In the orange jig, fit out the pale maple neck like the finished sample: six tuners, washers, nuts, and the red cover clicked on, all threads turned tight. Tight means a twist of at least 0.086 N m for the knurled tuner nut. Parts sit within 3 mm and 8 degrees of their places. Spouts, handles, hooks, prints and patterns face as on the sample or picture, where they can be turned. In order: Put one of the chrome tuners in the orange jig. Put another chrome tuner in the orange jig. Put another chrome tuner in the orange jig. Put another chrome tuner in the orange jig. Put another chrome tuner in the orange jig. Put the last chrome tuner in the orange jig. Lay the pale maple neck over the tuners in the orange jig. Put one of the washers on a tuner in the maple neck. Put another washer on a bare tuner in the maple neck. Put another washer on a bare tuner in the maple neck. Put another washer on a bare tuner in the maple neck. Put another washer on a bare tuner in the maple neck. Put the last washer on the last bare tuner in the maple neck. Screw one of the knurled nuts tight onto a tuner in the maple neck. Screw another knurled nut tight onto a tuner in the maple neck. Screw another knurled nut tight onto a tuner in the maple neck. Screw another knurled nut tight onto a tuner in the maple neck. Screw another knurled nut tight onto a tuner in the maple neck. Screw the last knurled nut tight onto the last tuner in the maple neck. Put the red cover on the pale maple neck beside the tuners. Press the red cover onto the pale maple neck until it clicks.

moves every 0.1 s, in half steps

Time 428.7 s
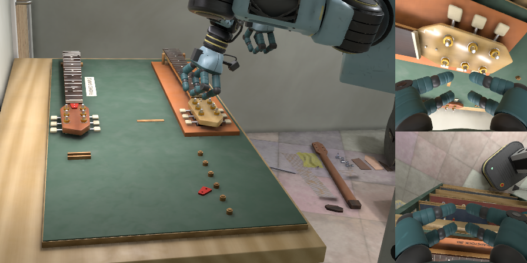C523 R554617678500600500535500406013t519485609i519515609m481514609r481486609e628541687 L502622583468594485546501411022t519519609i519481609m481481609r481519609e509545520

L439480377503474496500
L449486371501472496500
L460490365500472498500
L475496362500474498500
L488500359500474498500
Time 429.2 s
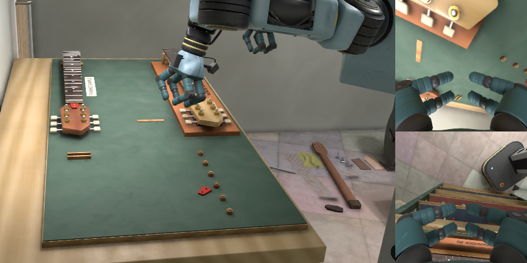C523 R554617678500600500535500406013t519485609i519515609m481514609r481486609e628541687 L491619557474595481562502422022t519519609i519481609m481481609r481519609e513545494

L504504358500474498500
L514508360498476498500
L526512362498476498500
L534514364498478498500
L542516364498478500500
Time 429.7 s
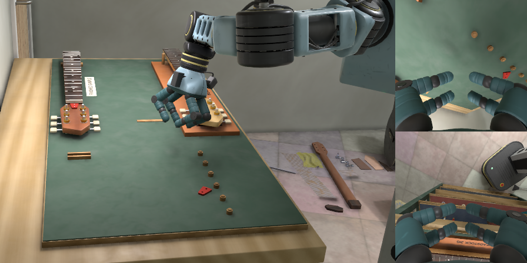C523 R554617678500600500535500406013t519485609i519515609m481514609r481486609e628541687 L494621528479595478575501433022t519519609i519481609m481481609r481519609e530554468

L547520367498478500500
L551524370496480499500
L552528374496480499500
L550534386496482499500e623518458
L545538401498484500500e604500472
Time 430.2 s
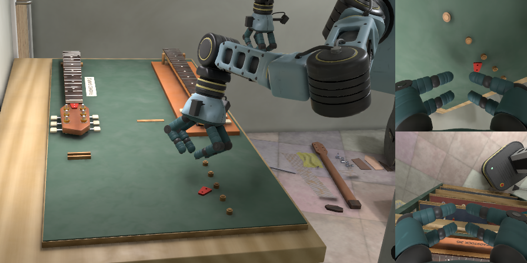C523 R554617678500600500535500406013t519485609i519515609m481514609r481486609e628541687 L504626501483595476583501445022t519519609i519481609m481481609r481519609e558564453

L534540425
L522538449498492500500
L512526472
L507514487498498500500
hold
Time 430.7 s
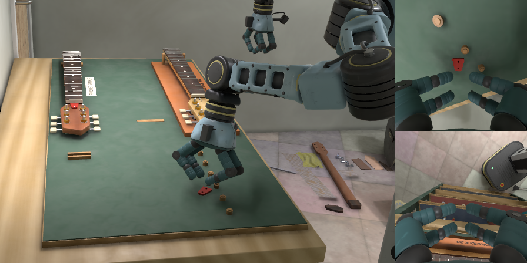C523 R554617678500600500535500406013t519485609i519515609m481514609r481486609e628541687 L508633491484595474586500450022t519519609i519481609m481481609r481519609e568562451

hold
hold
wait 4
L502498502
hold
hold
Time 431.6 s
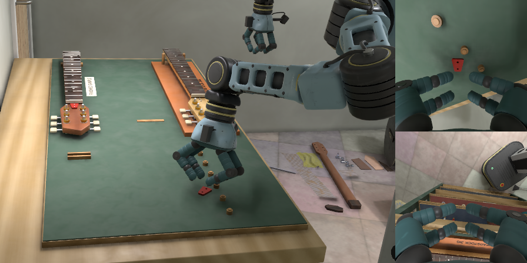C523 R554617678500600500535500406013t519485609i519515609m481514609r481486609e628541687 L508633491484595474586500449022t519519609i519481609m481481609r481519609e568562451

hold
hold
L496504501500502500500
L489510502500504500500
L489518502e477492503
L494522501e477486503
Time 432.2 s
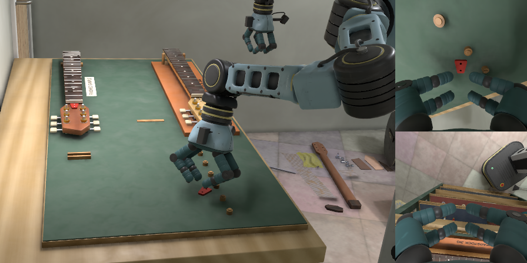C523 R554617678500600500535500406013t519485609i519515609m481514609r481486609e628541687 L507635491484595474585500448022t519519609i519481609m481481609r481519609e566562451

L498526500e479482502
L502524500e481484502
L502520500
L502514500
L502508498
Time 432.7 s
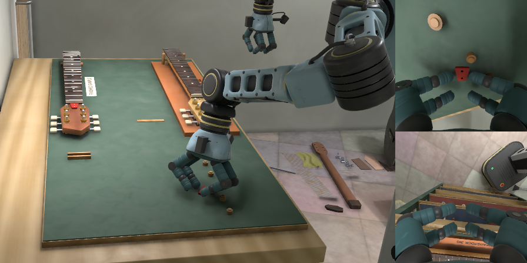C523 R554617678500600500535500406013t519485609i519515609m481514609r481486609e628541687 L506639491484595474585500448022t519519609i519481609m481481609r481519609e562559452

hold
hold
Lt500496501i500504501m500505500r500495500
hold
Lt500495500i500505500m500505500r500495500
Lt500495500i500505500m500505500r500495500
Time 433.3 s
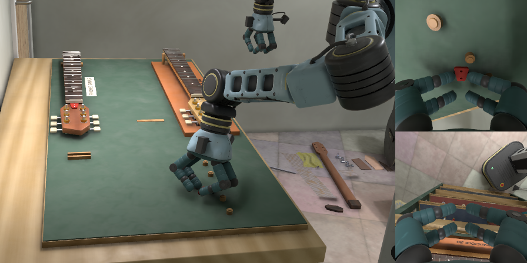C523 R555617678500600500535500406013t519485609i519515609m481514609r481486609e628541687 L507639491484595474585500448016t519516609i519484609m481486609r481514609e562559452

Lt500495500i500505500m500505500r500495500
Lt500495500i500505500m500505500r500495500
L502504498t500501500i500499500m500505500r500495500
Lm500505500r500495500
Lt500500501i500501500m500503500r500497500
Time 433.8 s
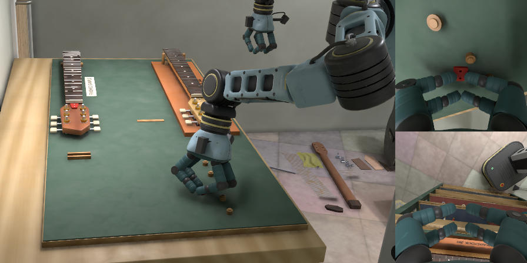C523 R554617678500600500535500406013t519485609i519515609m481514609r481486609e628541687 L507639491484595474585500448010t519512608i519486608m481493609r481507609e562559452

Lt500498500i500503500m500501498r500499498
Lt500497500i500504499m500502497r500498497
Lt500497499
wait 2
L499492504
L498480510
L491464527498496502500t500497499i500505498m500503498r500497498
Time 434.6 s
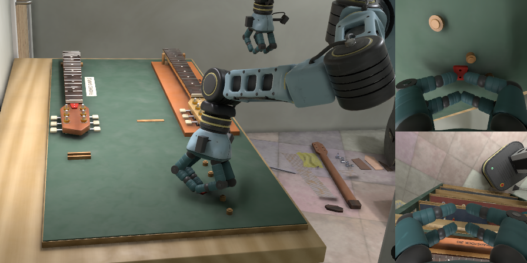C523 R554617678500600500535500406013t519485609i519515609m481514609r481486609e628541687 L506638492484595474585500448008t519511608i519487608m481494608r481506608e562559452

L482454547498492502500t500497498i500506497r500496498
L470450576498486502500t500498499i500504498m500502499r500498499
L462450598500484500500i500503498m500501499r500499499
L456454616500480500500
L454458627500478500500
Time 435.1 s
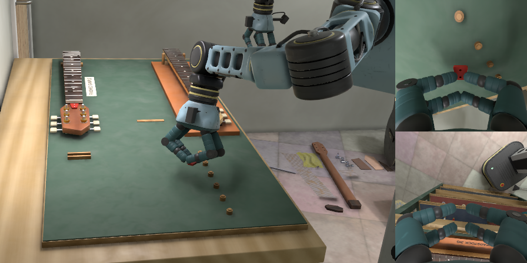C523 R554617678500600500535500406013t519485609i519515609m481514609r481486609e628541687 L500629507486595472590500456008t519511609i519487609m481493608r481506608e544558458

L457464632498476502500i500504498m500502499r500498499
L460468637498476502500t500497498i500505497m500503498r500497498
L467474640498476502500e390472629
L475476642500476502500i500506496m500504497r500496497e408470632
L483480644500474502500t500496497i500507496
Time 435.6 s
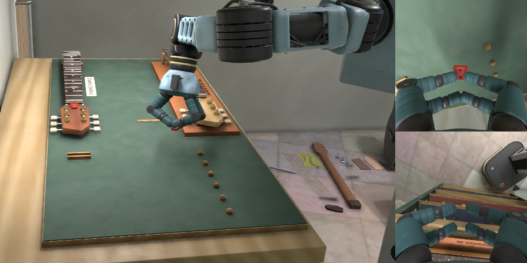C523 R554617678500600500535500406013t519485609i519515609m481514609r481486609e628541687 L491622536492594467596499473008t519511609i519487609m481494607r481506608e518553482

L493484644500472502500r500496497
L506486644500472502500
L518492642500470502500
L535496640500470500500
L548500634500470500500
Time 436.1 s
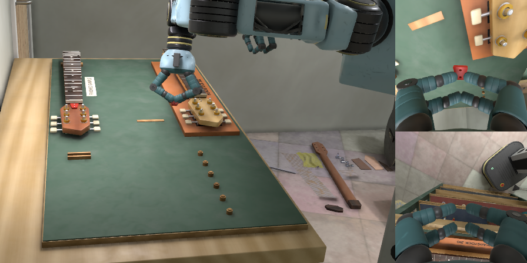C523 R554617678500600500535500406013t519485609i519515609m481514609r481486609e628542687 L492620566498593464600500494008t519511608i519487609m481494607r481506607e508551512

L560502628500470500500
L567508622500470500500
L568512606500472500500
L564516588500476500500
L550518565500482500500
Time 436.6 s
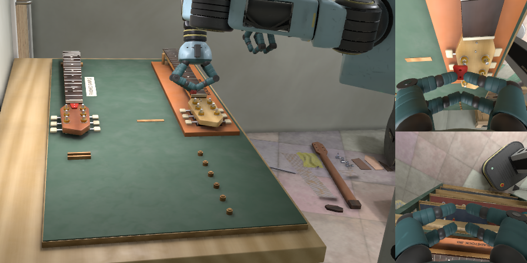C523 R554617678500600500535500406013t519485609i519515609m481514609r481486609e628542687 L506621591506593463599500515008t519511608i519487609m481494607r481506607e510555536

L536520544500488500500
L520516524500492500500t500497498m500503498r500497498
Lt500498500i500504497m500501500r500499500
hold
hold
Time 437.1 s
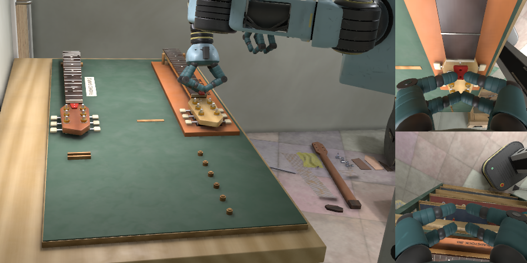C523 R554617678500600500535500406013t519485609i519515609m481514609r481486609e628542687 L510624597508593463598500521008t519511609i519487609m481493608r481506608e512557542

hold
Lt500498498i500503498
hold
hold
hold
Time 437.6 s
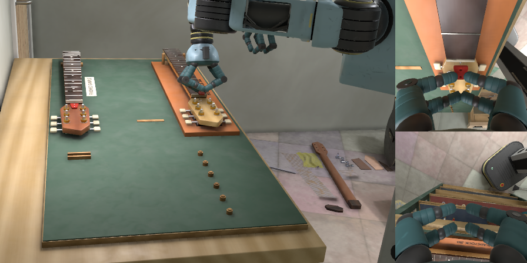C523 R554617678500600500535500406013t519485609i519515609m481514609r481486609e628542687 L510624597508593463598500521008t519511609i519487609m481493608r481506608e512557542

hold
L501498494
hold
hold
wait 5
L500510498504500501500
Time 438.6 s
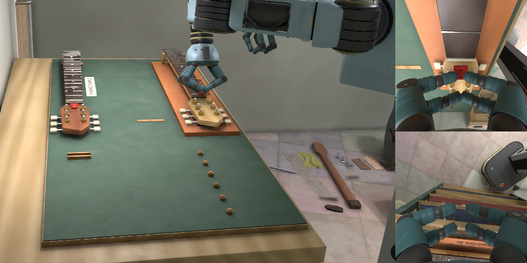C523 R554617678500600500535500406013t519485609i519515609m481514609r481486609e628542687 L510624597508593463598500521008t519511609i519487609m481493608r481506608e512557542

L500518498506500501500
L500520498
L500516498
L500510498
L501508496
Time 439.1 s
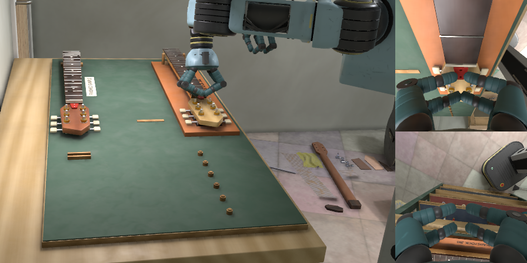C523 R554617678500600500535500406013t519485609i519515609m481514609r481486609e628542687 L510628597508594466598499521008t519511609i519487609m481493608r481506608e512558541

hold
L501504496
L500504498
L500504498
hold
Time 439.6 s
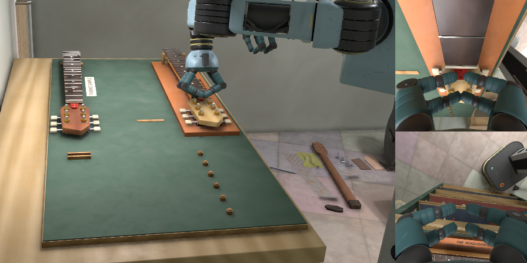C523 R555617678500600500535500406013t519485609i519515609m481514609r481486609e628542687 L510628597508594466598500521008t519511609i519487608m481493608r481506608e512559541

L500504498t500497498i500504498m500502498r500498498
Lm500503498r500497498
Lt500496498i500505498
Li500506497m500504497r500496497
Li500505497m500503498
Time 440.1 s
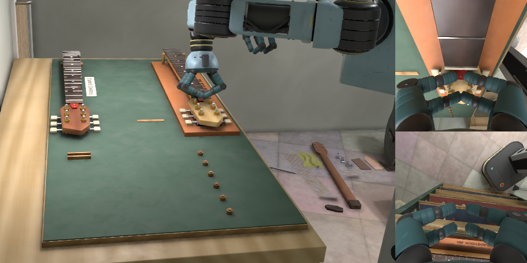C523 R554617678500600500535500406013t519485609i519515609m481514609r481486609e628542687 L510629597508594466598500521008t519511609i519487609m481494608r481506608e512559541

Lt500498499i500503498m500502499r500498499
Lt500500499i500500499m500500501r500500501
Lt500502500i500498500m500498500r500503500
Lt500504500i500495500m500496500r500504500
Lt500504500i500497500
Lt500501500i500499500m500494500r500506500
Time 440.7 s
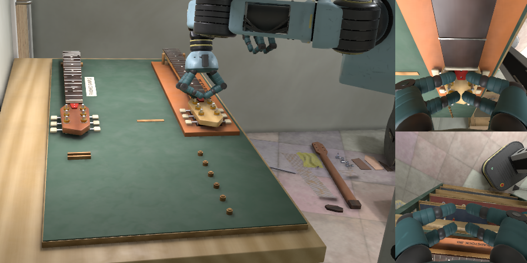C523 R554617678500600500535500406013t519485609i519515609m481514609r481486609e628542687 L510629597508594466598500521015t519515609i519484609m481491608r481510608e512559541

Li500501500
hold
L500496498m500498500
L500492498t500501500
L500490498t500495500i500505500m500504500r500496500
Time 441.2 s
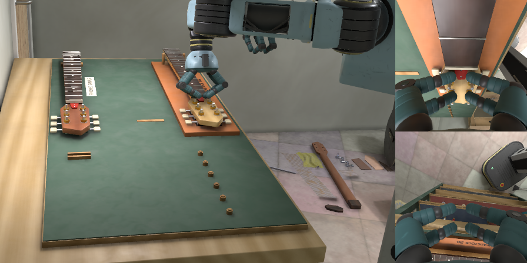C523 R554617678500600500535500406013t519485609i519515609m481514609r481486609e628542687 L510629597508594466598500521014t519515609i519485609m481486608r481514608e512559541

Lt500495500
Lt500495500i500505500r500496500
Lt500495500i500505500m500504500r500496500
Lt500495500i500505500m500504500r500496500
Lt500495500i500505501m500504501r500496501
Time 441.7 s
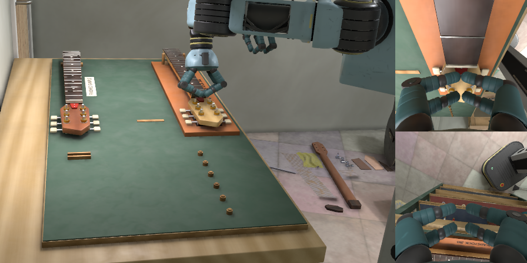C523 R554617678500600500535500406013t519485609i519515609m481514609r481486609e628542687 L510628597508594466598500521000t519507609i519492609m481492608r481508608e512559541

L501502496t500497500i500504500m500504501r500496501
L501508496t500498499i500503498m500502499r500498499
L501512496t500497498i500504497m500503498r500497498
L501516496t500495496i500507495m500506495r500494495
L501520496t500490492i500514488m500513488r500486488
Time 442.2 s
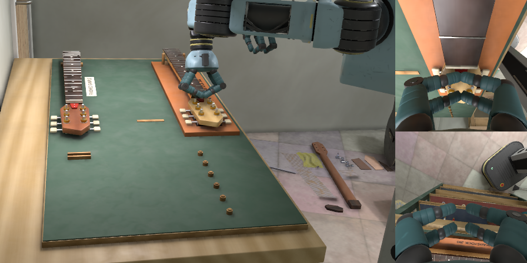C523 R555617678500600500535500406013t519485609i519515609m481514609r481486609e628542687 L510629597508594466598500521000t519505609i519494608m481494609r481506609e512559541

L501524494t500486488i500520481m500519481r500481481
L499526494m500519481r500481481
L499528494m500518482
L497528495i500519484
Lt500488491
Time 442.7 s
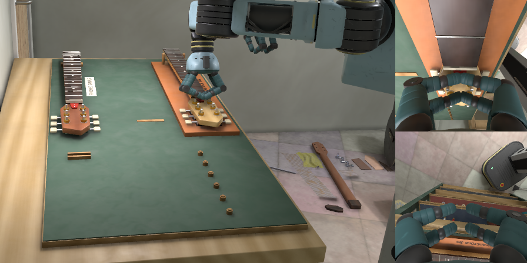C523 R555617678500600500535500406013t519485609i519515609m481514609r481486609e628542687 L510630597507594468598500521000t519504605i519495605m481495608r481505608e512560540

L497526495i500519485
hold
hold
L496514497t500490495i500516490m500515486r500485486
L496504497t500492497i500513493m500512490r500488489
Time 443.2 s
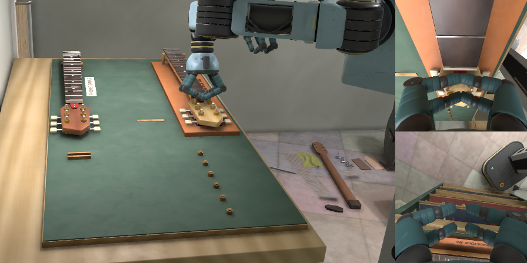C523 R555617678500600500535500406013t519485609i519515609m481514609r481486609e628542687 L510630597507595468598500521000t519504605i519495605m481495608r481505608e512560540

L496494499t500493498i500511495m500510492r500490491
L498488500t500496500i500507498m500506495r500494495
L498488500t500500501i500501500m500501499r500499499
Lt500508501i500492501m500492501r500508501
Lt500511500i500490500m500489501r500511501
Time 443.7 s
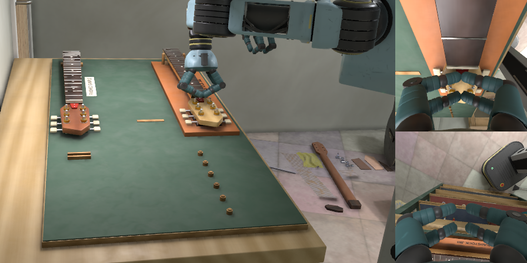C523 R554617678500600500535500406013t519485609i519515609m481514609r481486609e628542687 L509628597508594466598499521003t519509609i519491608m481491609r481509609e512559541

hold
hold
hold
hold
hold
L503506496i500499501
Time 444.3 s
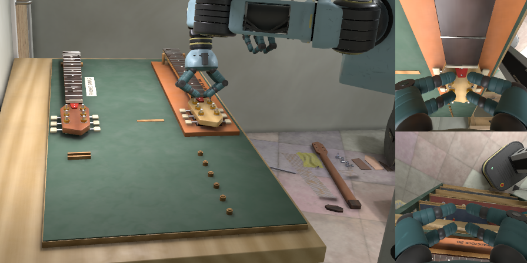C523 R554617678500600500535500406013t519485609i519515609m481514609r481486609e628542687 L509628597508594466598500521016t519516609i519484609m481483609r481517609e512559541

L503512496t500495501i500504501m500505500r500495500
L503512496
L500508498t500495500i500505500m500505500r500495500
Lt500500499i500501500m500505500r500495500
Lt500501500m500505500r500495500
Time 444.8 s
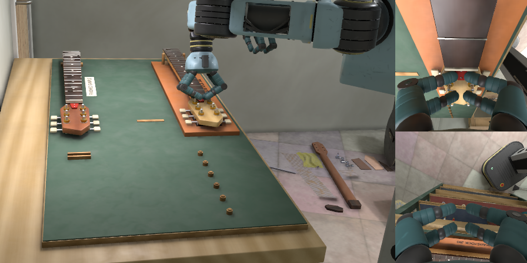C523 R555617678500600500535500406013t519485609i519515609m481514609r481486609e628542687 L510630597508594466598500521009t519512609i519488609m481490609r481510609e512560541

Lm500505500r500495500
Li500499500m500505500r500495500
Lt500498499i500503499m500502498r500498498
Lt500496498i500505497m500503496r500497496
Lt500495497i500508496m500505495r500495495
hold
L500498498
hold
L500494498
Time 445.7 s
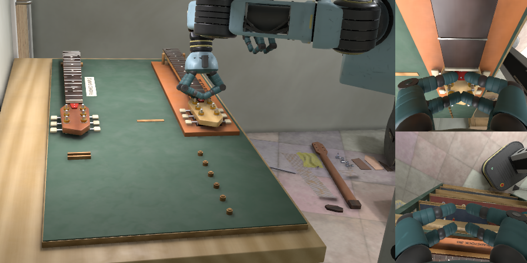C523 R554617678500600500535500406013t519485609i519515609m481514609r481486609e628542687 L510630597508594466598500521008t519512609i519488609m481494608r481506608e512560541

L500492498t500496498i500505497m500502498r500497498
L500490498t500497499i500504498m500501500r500499500
L500486498t500497498i500504497m500501499r500498499
L500484498t500496497i500505496m500502498
L500484498m500503498r500497498
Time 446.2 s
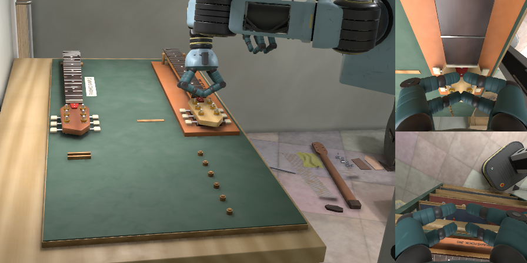C523 R554617678500600500535500406013t519485609i519515609m481514609r481486609e628542687 L510627597508594466598500521002t519509607i519492607m481493608r481506608e512559541

L502490498t500497499i500504498m500505498r500496497e501490504
Lt500498499i500503499m500505497r500495497
Lt500497502i500502503m500502501r500498501
Lt500497502i500502503
Lt500497502
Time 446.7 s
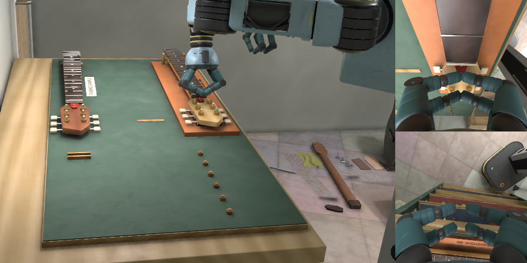C523 R554617678500600500535500406013t519485609i519515609m481514609r481486609e628541687 L510627597508594466598500521000t519506610i519494609m481494610r481506610e512557541

Lt500499499i500502499m500504498r500496498
Lt500498498i500503498m500505497r500495497
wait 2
Rt500493499i500507500m500508500r500493500 L501488496m500504497r500496497
Rt500484505i500516506m500517506r500483506 L503474496
Rt500478511i500522511m500522511r500478511 L505454495502500500500t500499498m500503497r500497497
L510436490504500501500t500499499i500502499m500503498
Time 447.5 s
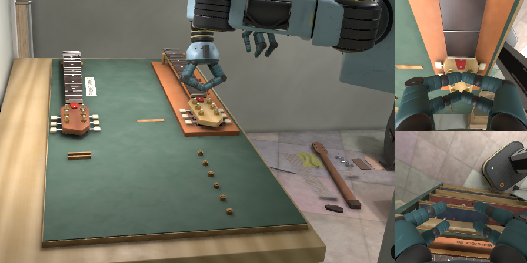C523 R554617678500600500535500406048t519467617i519531617m481531616r481469617e628541687 L510622597508594466598500521000t519507609i519494609m481494610r481506610e511556540

Rm500510506 L518420481510500502500t500506503i500494503m500495502r500505502
L528408471516500503500t500520509i500479509m500479508r500521508
L546408456524500505500t500529510i500469511m500469510r500531510
Rr500499500 L561416443531500506500t500525507i500473508m500472508r500528508
L568440436535500507500i500484503m500483503r500517503
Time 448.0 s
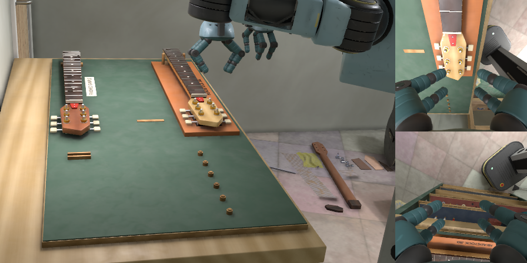C523 R554617678500600500535500406059t519462620i519537620m481538620r481463620e628541687 L518604590503598481598500520054t519536620i519466620m481466620r481535620e509547526

L568464438535500507500
L558488446530500504500t500501500
L545504460524500503500m500499500r500501500
L528508475m500501500r500499500
L515506489m500501500r500499500
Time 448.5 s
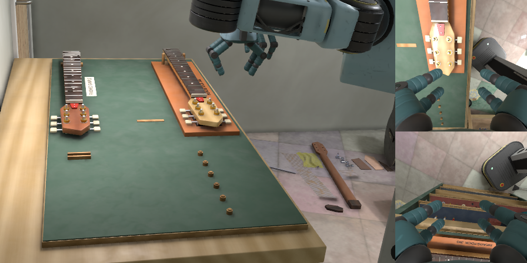C523 R554617678500600500535500406059t519462620i519538620m481538620r481462620e628541687 L528602582500600500598500520060t519538620i519462620m481462620r481538620e509547508

hold
hold
hold
hold
hold
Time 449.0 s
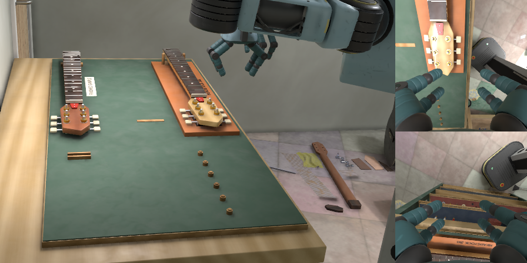C523 R554617678500600500535500406059t519462620i519538620m481538620r481462620e628541687 L528602581500600500598500520060t519538620i519462620m481462620r481538620e509547507

hold
hold
hold
hold
hold
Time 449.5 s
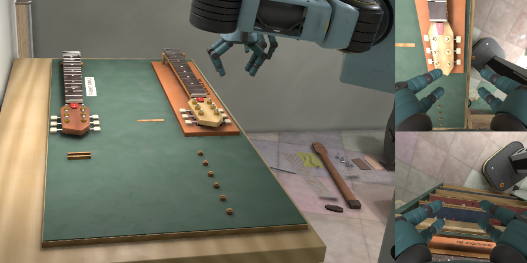C523 R554617678500600500535500406059t519462620i519538620m481538620r481462620e628541687 L528603582500600500598500520060t519538620i519462620m481462620r481538620e509547507

done
